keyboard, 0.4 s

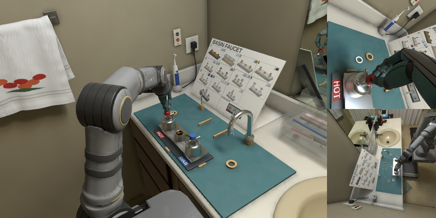R -44 495 779, 0 100 1, 29 -1 96, 1, tips 13 32 104, 20 44 106, 5 46 105. Base. Camera 630, -6 54 84, 99 11 0

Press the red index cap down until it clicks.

> f4 x1 thumb 2 16 -7 index -2 -8 -4 middle 0 -8 -4
